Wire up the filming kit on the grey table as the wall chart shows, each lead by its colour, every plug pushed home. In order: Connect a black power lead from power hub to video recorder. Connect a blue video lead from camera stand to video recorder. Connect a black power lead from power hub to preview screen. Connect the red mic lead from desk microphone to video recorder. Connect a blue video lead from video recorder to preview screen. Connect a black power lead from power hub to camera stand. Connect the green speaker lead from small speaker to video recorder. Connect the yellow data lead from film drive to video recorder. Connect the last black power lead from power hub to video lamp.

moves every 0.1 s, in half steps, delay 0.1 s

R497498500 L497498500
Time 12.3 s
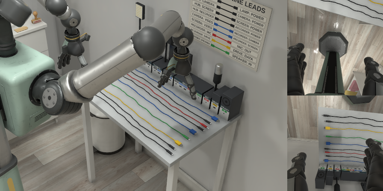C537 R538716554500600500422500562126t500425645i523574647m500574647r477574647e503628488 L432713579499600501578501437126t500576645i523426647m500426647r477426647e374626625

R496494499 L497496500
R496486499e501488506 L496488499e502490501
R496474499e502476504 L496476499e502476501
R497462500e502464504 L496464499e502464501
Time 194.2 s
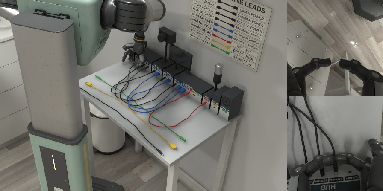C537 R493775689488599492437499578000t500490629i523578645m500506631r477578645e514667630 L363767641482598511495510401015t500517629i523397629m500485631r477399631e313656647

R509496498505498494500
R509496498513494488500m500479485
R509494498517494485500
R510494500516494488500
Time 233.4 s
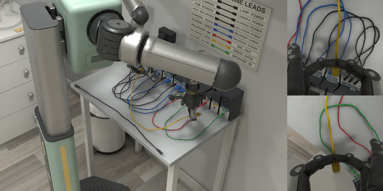C537 R557756560507599512486489598000t500490628i523581644m500506631r477582644e562651485 L502750629515599504414510550000t500510629i523416643m500494631r477423646e468652691

R538514553504444503500t500512492r500497501 L584516467498546500500
R536518550502446502500 L588524470498534500500
R540524555502452502500e509502568 L591536478498518498500
R545532558502462502500e506508578 L583544489
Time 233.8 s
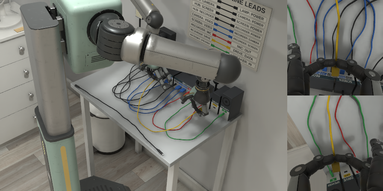C537 R566761574498599515445486582000t500490629i523581644m500506631r477579644e564652499 L524756622515599498434512574000t500510629i523416643m500494631r477423646e481655682

R549542563502478500500 L559542501
R547550560 L533534509
R535544546 L513518508
R522530528t500510494m500483489 Lt500491494i500496497m500515490
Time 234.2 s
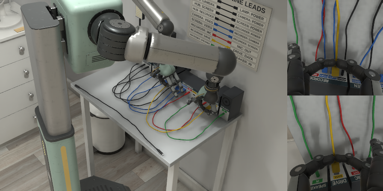C537 R576770585495599515437486576000t500490629i523581644m500506631r477579644e564657512 L534764623516599498434512574000t500510629i523416643m500494631r477423646e484659678

R510516512t500508495i500502499m500487491r500502499 L496498499t500494497m500510494r500501500
Rt500506497i500503498m500490494r500504498
Ri500504498r500505498
Ri500501499r500502499 Lr500499500
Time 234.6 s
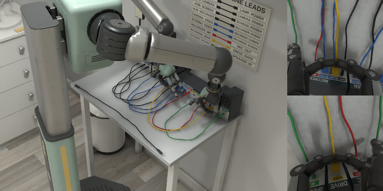C537 R578773588496599515437486577000t500489629i523583643m500506631r477582643e562660518 L534764623516599498434512574000t500511629i523417644m500494631r477424646e484659679

R498500498500498500500i500499500r500498501
R500502500489494506500r500496502
R502504500482494511500i500497501r500496502
R501500504487496508500t500507496i500496502m500489493 L498498500500502500500
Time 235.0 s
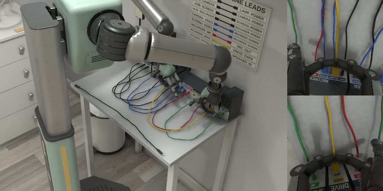C537 R579774588491599508435488575000t500489629i523582643m500506631r477580644e561660525 L534764623516599498434512574000t500511629i523417644m500494631r477422646e484659679

Rm500490493
hold
Rr500499500
Ri500499500
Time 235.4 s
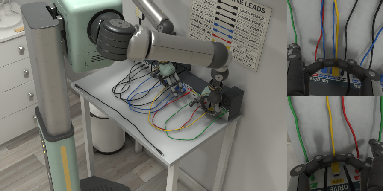C537 R579774588490599506435489575000t500490629i523578645m500506631r477579645e561660527 L534764623516599498435512575000t500511629i523417644m500494631r477423646e484659679

hold
R500498502498500502500
R500496502495500503500
R500496502
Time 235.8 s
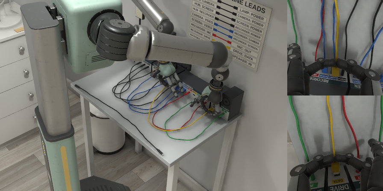C537 R579774588488599504435489575000t500490629i523577645m500506631r477578645e560660529 L534764623516599498435512575000t500511629i523417644m500494631r477423646e484659679

R502498502
R502500502
R502502500
R502500502
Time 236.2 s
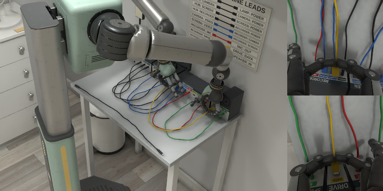C537 R580774589488599504435489576000t500490629i523577645m500506631r477578645e560661531 L534764623516599498435512575000t500511629i523417644m500494631r477423646e484659679

R504498503
R504496503
R500496500500500500500m500488493
Rt500508495m500487491
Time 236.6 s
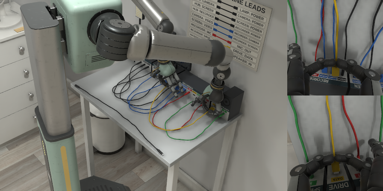C537 R581774590488599504435489576000t500490629i523577645m500506631r477578645e559661532 L534764623516599498435512575000t500511629i523417644m500494631r477423646e484659679

R500498500t500510494m500485490
Rt500508495m500487491
Rt500509494m500485490
R500496502503500496500t500511492m500482487
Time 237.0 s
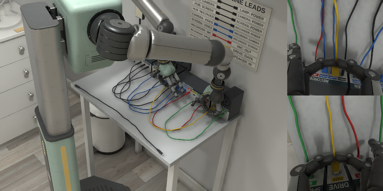C537 R581774590488599504435489576000t500490629i523577645m500506631r477578645e559661532 L534764623516599498435512575000t500511629i523417644m500494631r477423646e484659678

R503496505506500489500t500512492m500480486
R507496507506500487500t500513491m500480485
R508494511
R512492514
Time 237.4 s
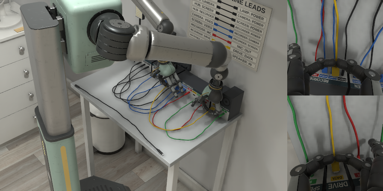C537 R581774590494600506435491575000t500490629i523577645m500506631r477578645e560660529 L534764622516599498435512575000t500511629i523417644m500494631r477423646e484659678

R514492516m500479485 L500500502
R515492519
R516494517
R516492517
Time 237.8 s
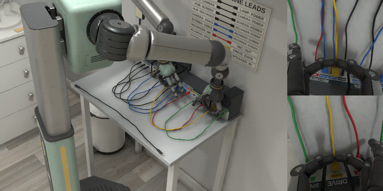C537 R582774591493600506435491575000t500490630i523577645m500506632r477578645e559661532 L534764622516599498435512575000t500511629i523417644m500494631r477423646e484659678

hold
R512492512
R505496505
R500498498506500499500
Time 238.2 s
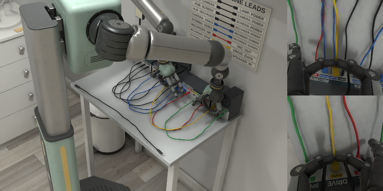C537 R582774591494600506435491575000t500490630i523577645m500506632r477578645e560661531 L534764622516599498435512575000t500511629i523417644m500494631r477423646e484659678

R497498495510500500500
R495498495510500500500
hold
Rt500511493i500499501m500484488r500499501
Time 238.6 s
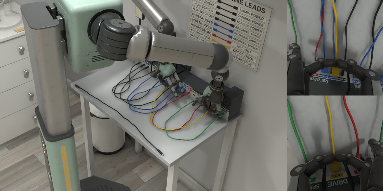C537 R582774591494599512435487574000t500490630i523577645m500506632r477578645e561661525 L534764623516599498435512575000t500511629i523417644m500494631r477423646e484659679

R494496497t500507496m500489493
Rt500509495m500487491
Rt500510494m500485490
Rt500511493i500501499m500484488r500501500 Lt500495497m500509495
Rt500507494i500506497m500489491r500506497 Lt500496498m500507496
Rt500500497i500514492m500499496r500514492 Lt500497498i500494496m500506497r500499499
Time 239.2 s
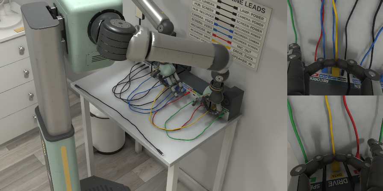C537 R582774591494599512435487575000t500490630i523577646m500506632r477578645e561661525 L534764623516599498435512575000t500511629i523417644m500494631r477423646e484659679

Rt500495499i500519489m500508498r500522486 Li500492495m500505497r500496498
Rt500494500i500518489m500509499 Lt500497499i500491494m500504498r500493496
Rt500494500i500515489m500510500r500514490 Lt500498499i500491494r500491495
Rm500505501 Li500493495r500492495
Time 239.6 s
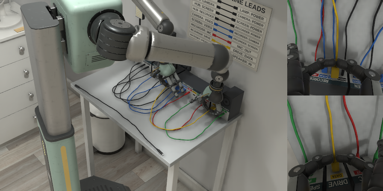C537 R581774590494599512435487574009t500486629i523596634m500512630r477598633e561661525 L534764623516599498435512575000t500511629i523412640m500494631r477418643e484659679

Rt500498500 Lr500494496
R498498500
R494484497m500499500
R489466490e509476483 Li500497497r500498499
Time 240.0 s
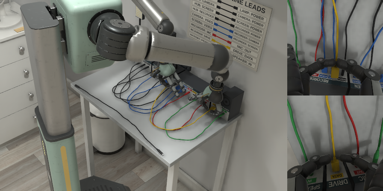C537 R581774591494599512435487574015t500483629i523603629m500516631r477601630e561660524 L534764623516599498435512575000t500511629i523407638m500494631r477411639e484659679

R480454476e514468466
R466452462500504500500e513470443
R457460453500524498500e511480433
R452470446499544496500
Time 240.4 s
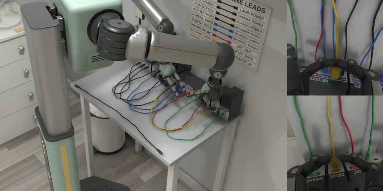C537 R576765585495599512437487577015t500483629i523603629m500515631r477601630e564654512 L534764623516599498435512575000t500511629i523409638m500494631r477410638e484659679

R450478443499552496500
R451482441499554496500 L500498498
R451488441497554495500 L510498487499500504500
R451494441497552495500 L527500474496502510500
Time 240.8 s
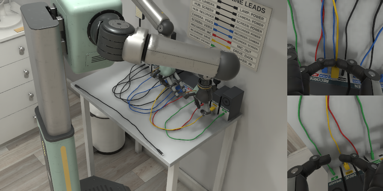C537 R567761574503599512467489594015t500483629i523603629m500515631r477601630e564654500 L534764622516599498435512575000t500511629i523409639m500494631r477410638e484659678

R453496442499554496500 L549506457493506517500
R453498440499554496500e491506466 L566510446493508521500
R453500440497554495500e494506475 L573520451495506521500
R453504440497554495500e493512479 L573532465495506517500
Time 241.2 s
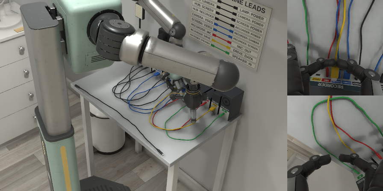C537 R557760561511599508507491599015t500483629i523603629m500515631r477601630e562656490 L544765614504600493436508577000t500511629i523409639m500494631r477410638e495661666

R453506440497554495500e491518480 L553534484496504510500
R450504443499554496500e490516484 L534528501
R450506443497554495500e492518489 L513516510
R452510444497554495500e493518495 L501504506
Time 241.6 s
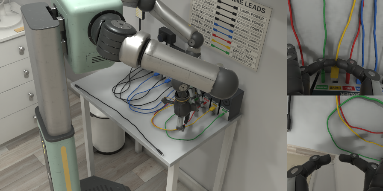C537 R546761546516599501550491586015t500483629i523603629m500515631r477601630e559660484 L557773609495599491438504578000t500511629i523409639m500494631r477410638e504665648

R452514444497554493500e496516499
R454516444497554493500e502508511
R463520451497548495500e502508512
R473520465498538498500e495514505
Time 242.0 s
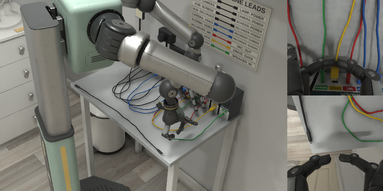C537 R536765533519598492579490560015t500483629i523603629m500515631r477601630e559663485 L557773610495599491438504578000t500511629i523409639m500494631r477410638e504665648

R483512481498522498500e498510502 L498498502
hold
hold
hold
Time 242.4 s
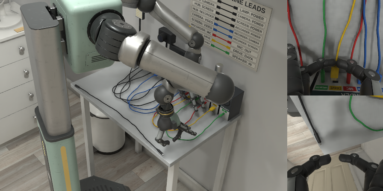C537 R534767530519598489587489548015t500483629i523603629m500515631r477601630e558664485 L557773610495599491438504578000t500511629i523409639m500494631r477410638e504665648

R498498502
hold
L495498503
hold
hold
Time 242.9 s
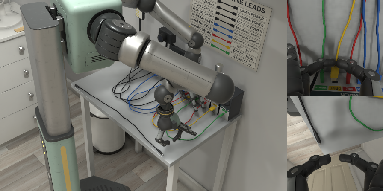C537 R534767530519598488587489549015t500483629i523603629m500515631r477601630e558664485 L557773610495600491438504578000t500511629i523409639m500494631r477410638e504665649

hold
L501498504488490500500
L505496509480482501500
L502498511484488501500
